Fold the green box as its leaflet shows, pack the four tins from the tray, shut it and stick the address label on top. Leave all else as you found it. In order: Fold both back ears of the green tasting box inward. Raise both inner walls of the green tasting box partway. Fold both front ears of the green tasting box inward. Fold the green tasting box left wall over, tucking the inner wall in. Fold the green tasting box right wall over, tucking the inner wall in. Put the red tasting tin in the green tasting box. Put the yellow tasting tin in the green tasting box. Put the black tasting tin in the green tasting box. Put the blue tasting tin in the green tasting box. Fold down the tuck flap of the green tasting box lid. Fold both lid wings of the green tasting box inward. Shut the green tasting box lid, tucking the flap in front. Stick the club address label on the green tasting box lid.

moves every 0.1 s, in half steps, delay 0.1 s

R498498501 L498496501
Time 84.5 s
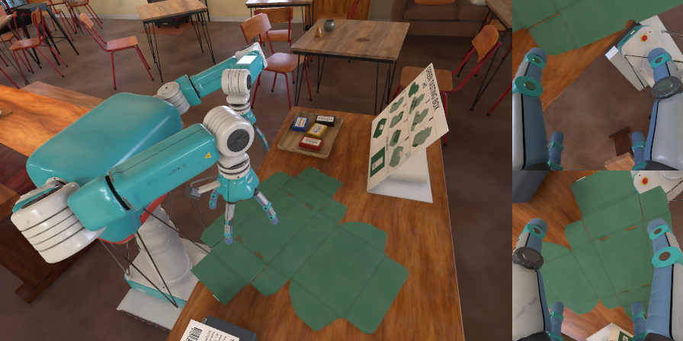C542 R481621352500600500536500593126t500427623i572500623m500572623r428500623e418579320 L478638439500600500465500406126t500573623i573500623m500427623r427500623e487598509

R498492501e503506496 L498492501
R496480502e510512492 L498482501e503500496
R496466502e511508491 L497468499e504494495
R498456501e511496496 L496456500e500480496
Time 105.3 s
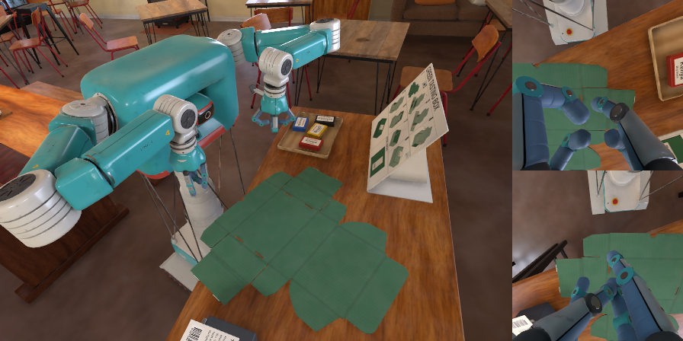C542 R447627385494600506600506503000t500520614i523500631m500526632r477500631e406577326 L502627443493600506498494600006t500500623i520500591m500481591r481500591e548579498

Rt500493505i493500487m500489486r507500486
Rt500484509i495500471m500492470r503500470
Rt500482509i504500465m500496464r497500465
Rt500485507i507500477m500497469r494500478
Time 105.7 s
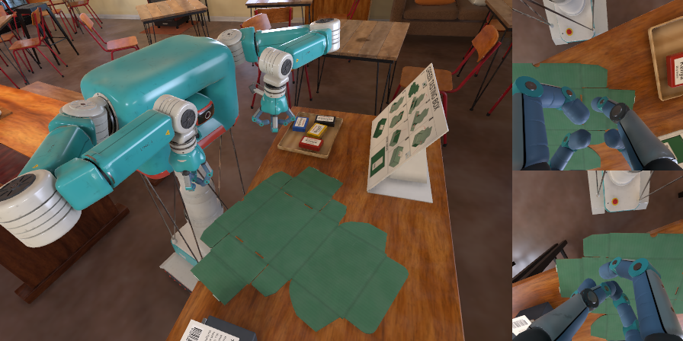C542 R447627385494600506600506503000t500516616i511500610m500523618r488500610e406577326 L502627443493600506498494600006t500500623i520500591m500481591r481500591e548579498

Rt500490504m500500484r495500491
Ri504500498m500504497r496500498
Ri502500497m500501497r497500497
R502502495500504500500i501500497 L505502497499496498500
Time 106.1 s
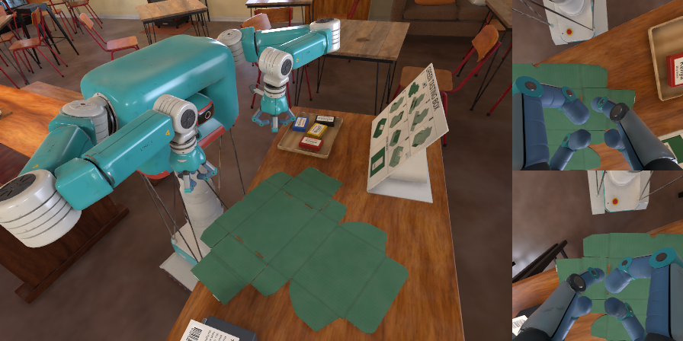C542 R447627385494600506600506503006t500500623i519500594m500520594r482500594e406577326 L502627443493600506498494600006t500500623i520500591m500481591r481500591e548579498

R519522469497514495500r499500498 L531520481494486494500
R535540444493524488500r500500499 L554538466489476492500
R543548433492528486500 L564546458486472492500
R543548433492530486500 L565546457486470492500
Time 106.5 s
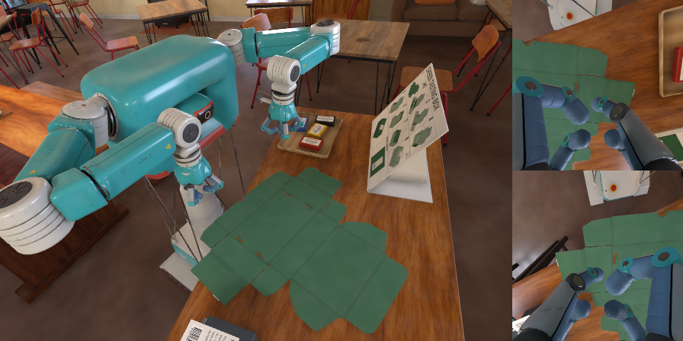C542 R453634377500600503600500490006t500500623i519500591m500519591r480500591e402580325 L510633438497600500485500599006t500500623i520500591m500481591r481500591e549582499

R543548433491530484500 L565546457486470492500
R543548433491530484500 L564546458486472492500
R543548433492530486500 L565546457485472490500
R543548433492530486500 L565546457485470490500
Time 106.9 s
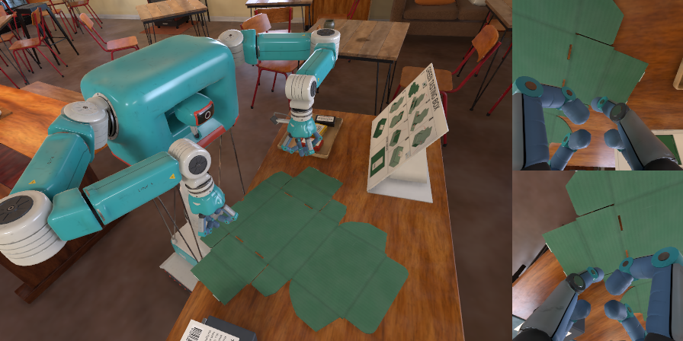C542 R463645361511599496594489468006t500500623i519500591m500519591r480500591e398586323 L525644428504599490464511593006t500500623i520500591m500481591r481500591e549588501

R543548433490528485500 L564546458485470490500
R541548434490528485500 L564546458486470492500
R542546436492530486500 L562544459486472492500
R544548435492530486500 L564546458487472489500e493526479
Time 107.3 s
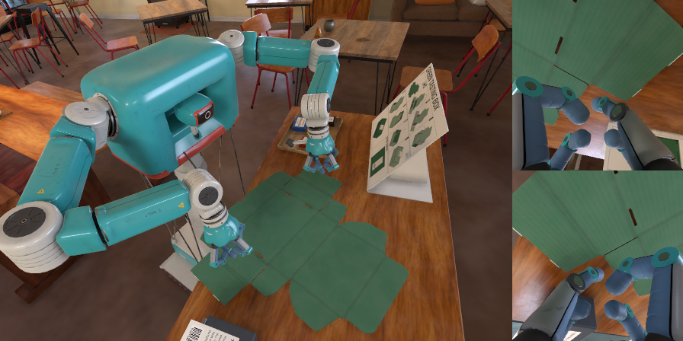C542 R472656346519597486583477450006t500500623i519500591m500519591r480500591e398593324 L540655418514597482445523580006t500500623i520500591m500481591r481500591e548595498

R544548435491528484500e516528505 L564544458485472490500e490526474
R538548440492526486500 L557546462486474492500
R523550467495516491500 L531550478493484495500
R508554493 L508552493
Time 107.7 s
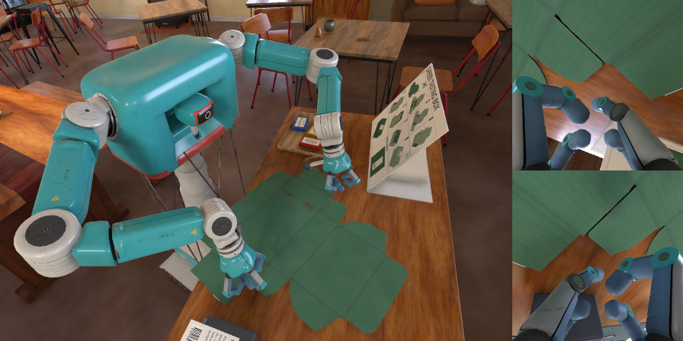C542 R482668332524594477569467436006t500500623i519500591m500519591r480500591e401600325 L553666409524594477432534565006t500500623i520500591m500481591r481500591e546602493

R499540503 L497540499
R499524503 L496526500
R499510503
L498500501
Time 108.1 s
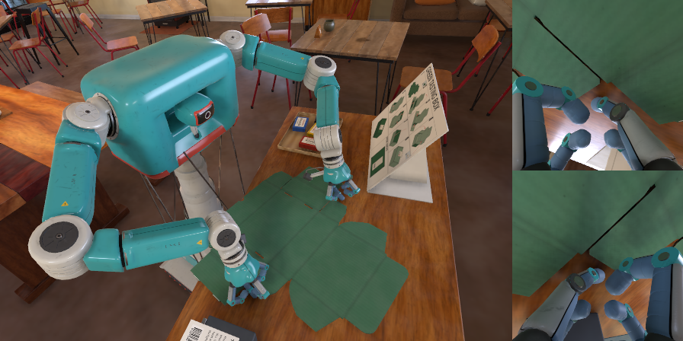C542 R482675332525594476568466435004t500502622i519500591m500519591r480500591e402606326 L553674408525594477432534565005t500499622i520500591m500481591r481500591e544608491

Rt500497502
Lt500502501
R501500502t500496503
R506498506t500495503 L494498494
R509496513t500494503 L490498490t500503502
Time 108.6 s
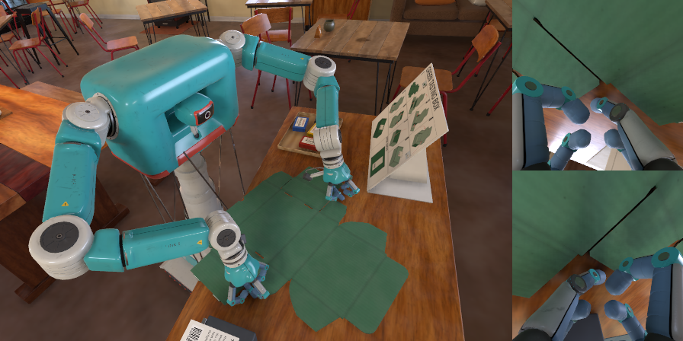C542 R482676333525594476568465435003t500503622i519500591m500519591r480500591e402606326 L553674408525594477432534565005t500499622i520500591m500481591r481500591e544608491

R511496517t500494503 L486498487
R510496515t500494503 L486498487
R506498511t500494503
Lt500504502
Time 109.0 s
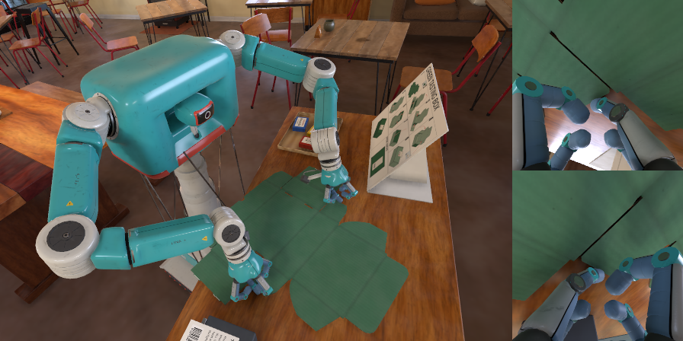C542 R484675334525594476568465435005t500501623i519500591m500519591r480500591e405606327 L551674406525594477432534564005t500499623i520500591m500481591r481500591e543608489

hold
hold
R529498507502494499500 L510498501498498501500
R555498504502490499500t500494503 L525498509498494501500
R566500504502490499500 L535500513498492501500t500504502
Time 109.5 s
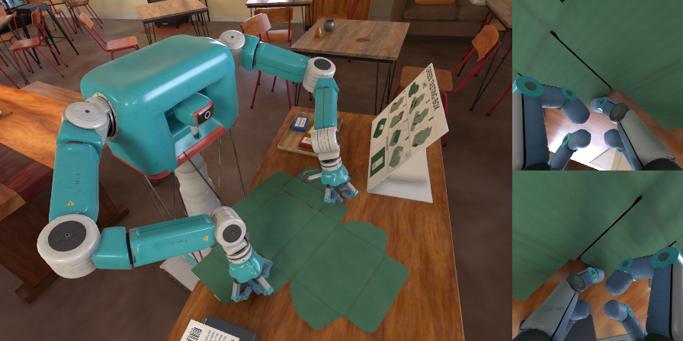C542 R486675334525594476569465436006t500500623i519500591m500519591r480500591e406607327 L552674407526594477431534564006t500500623i520500591m500481591r481500591e544608489

R566500504502490499500t500495503 L534500511500492500500
R566500504502490499500 L534500511500492500500
R563500506502490499500 L531502510498492501500t500503502e504494503
R542500509 L517502506e503494505
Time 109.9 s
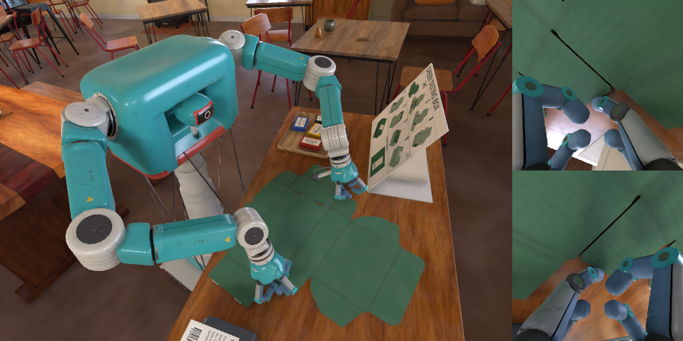C542 R499675333526594478573465440006t500500623i519500591m500519591r480500591e417608331 L561673410527594479427535559007t500501623i520500591m500481591r481500591e544608492

R517500511502496499500
L495500496
R505500509
L495498496501500502500
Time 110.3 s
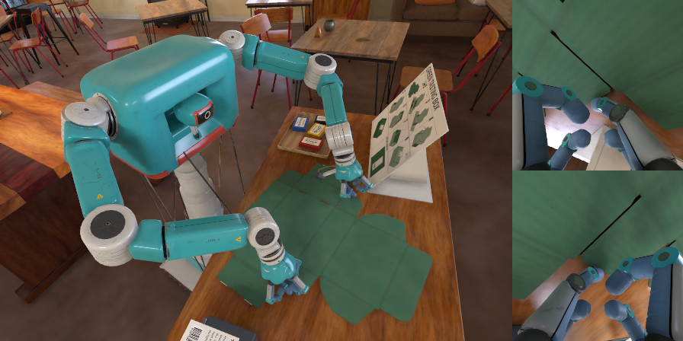C542 R504675333527594478574465442006t500500623i519500591m500519591r480500591e421608333 L563674411528594479426535557006t500499623i520500591m500481591r481500591e545607493

R508490510504498503500 L494490494502500504500t500504502
R509478511508498507500e518482504 L494478489504500507500
R509466513511498512500 L493468488508502514500
R513458516515498515500 L489458483512502518500
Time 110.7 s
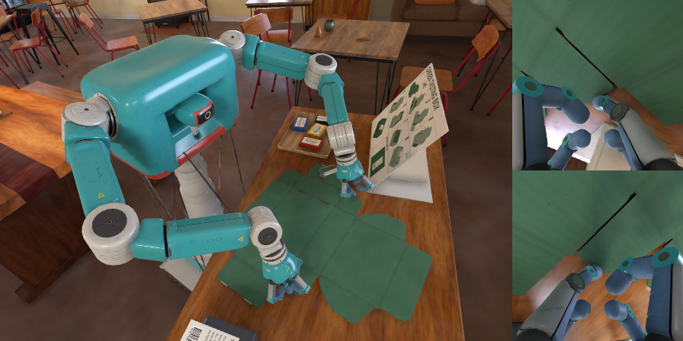C542 R505674333524595480575469442009t500497625i519500591m500519591r480500591e422606334 L564672411526595482424531557009t500503625i520500591m500481591r481500591e545606491

R517456523517498518500 L485456476513502520500t500499500
R523456529520498519500t500500499 L482460471514502522500
R526464531520498519500t500501500 L478468469513502523500
R526472531517498514500t500501500 L478472469511502519500t500501500
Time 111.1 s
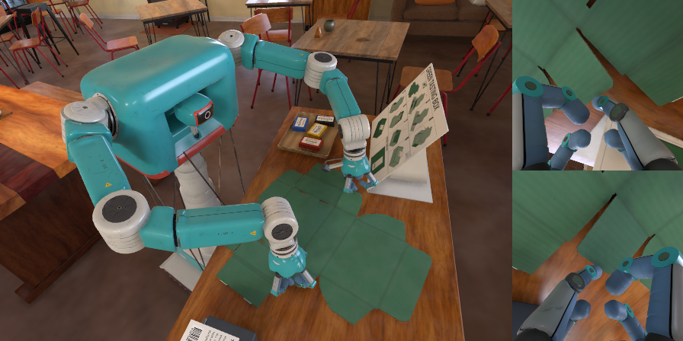C542 R506665335510599490578485439008t500498624i519500591m500519591r480500591e430601337 L563664409513599493421514560007t500501624i520500591m500481591r481500591e543601483

R512480518506498503500 L487480484501502506500
R496488500497498490500t500499500 L500490504492500493500
R474510473488500482500t500499500 L520510532484500484500
R459528459482500476500t500501499 L531530552480500477500t500499500
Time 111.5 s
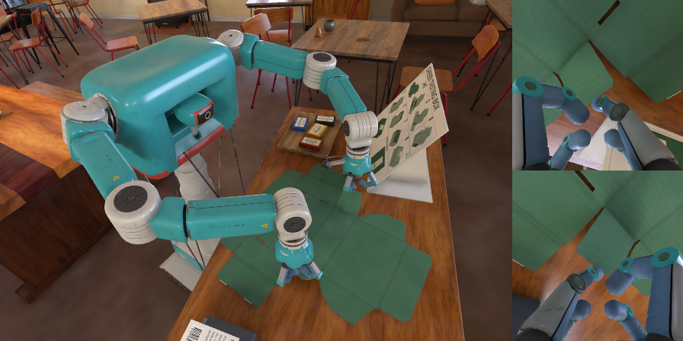C542 R508661337507600494579491439007t500499624i519500591m500519591r480500591e433599339 L561659406508600495421509561007t500501624i520500591m500481591r481500591e542599480

R465550469481500474500 L521550543479500475500
R481562486482500476500 L508560523481500478500e507530549
R496546502490500485500 L496546502488500486500e500522516
R507520512 L487522489
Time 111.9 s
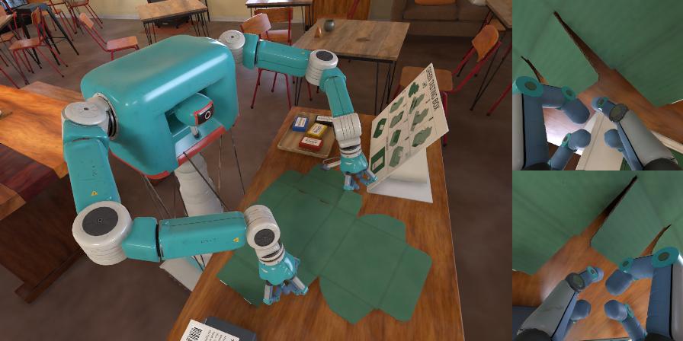C542 R502671331525595481575468442006t500500623i519500591m500519591r480500591e419605332 L566670414525595481425531558006t500500624i520500591m500481591r481500591e546604495

R516502525e522500511 L481504478
R522490531 L477490471
R515474524 L481472478
R510462518 L486462487
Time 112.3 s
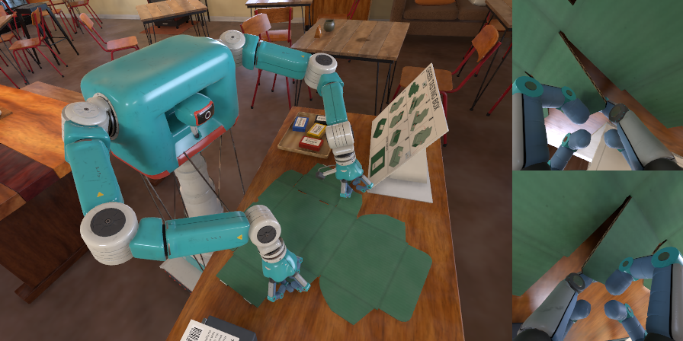C542 R505673335527594479574466443006t500500623i519500591m500519591r480500591e422606333 L563672410527594479425534557006t500500624i520500591m500481591r481500591e545606491

R510456515 L489456488t500500499
R513458520 L483456482
R517462527 L478462473
R520470532 L475468471
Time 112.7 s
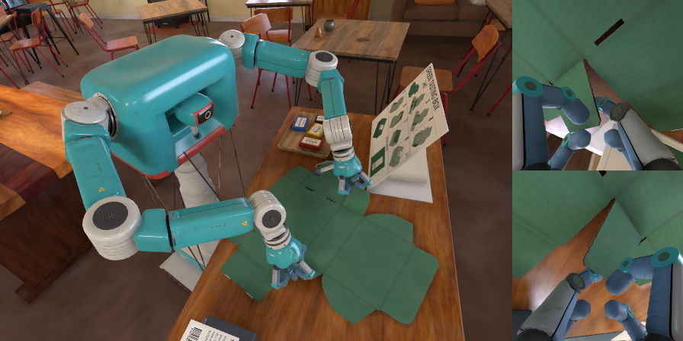C542 R508665338527594479574466442006t500500623i519500591m500519591r480500591e425603334 L560664406527594479425534557006t500500623i520500591m500481591r481500591e545602489

R525478537 L471478468
R528484537 L472484465
R528492537 L471492464
R527500536499498498500 L472500465498502501500t500499500
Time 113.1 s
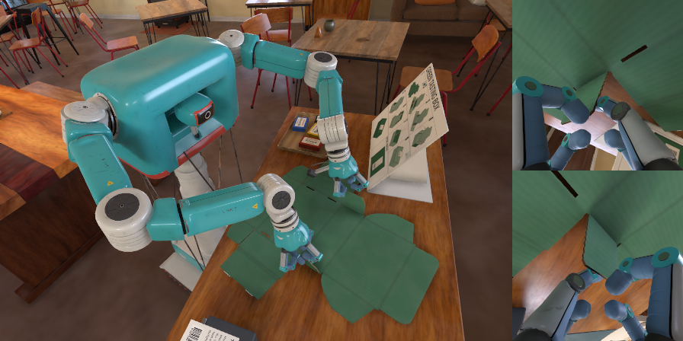C542 R514661346527594480575466442006t500500623i519500591m500519591r480500591e431601338 L554659399527594479425534557007t500500623i520500591m500481591r481500591e543601482

R523516529508488493500 L476514470492512507500
R521528521518478488500 L485526476484522513500
R518530515522476486500e484526495 L487532480480526518500
R515530515522474486500 L489532483481526520500
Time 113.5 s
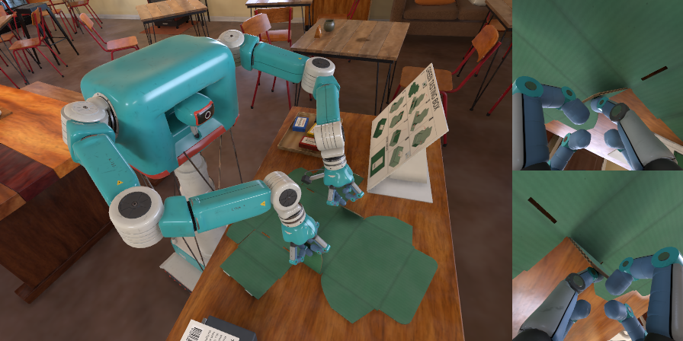C542 R519664352533594488578466447006t500500623i519500591m500519591r480500591e433605340 L549662392520594472429534562005t500499623i520500591m500481591r481500591e541604479

R510530515525472486500t500500501 L491532487481526520500t500501501
R508532510524474489500 L492532490484526520500
R506526506518480492500 L494526494488520516500
R504520507513486495500t500498501 L495520496492514511500
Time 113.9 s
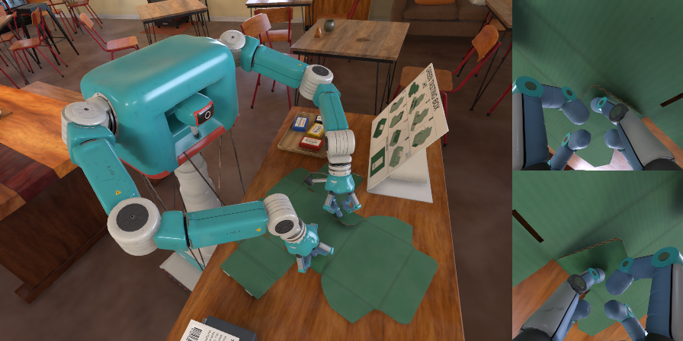C542 R522671355541590512584467457004t500502623i519500591m500519591r480500591e430612340 L547670388499590457437533570005t500499623i520500591m500481591r481500591e540612482

R501512506 L496512497t500503501
R501500502 L497504499t500504502
R502464504493506504500 L496468497504494495500t500506504e509472495
R500424504485512506500t500496502 L495428496509488488500t500507504
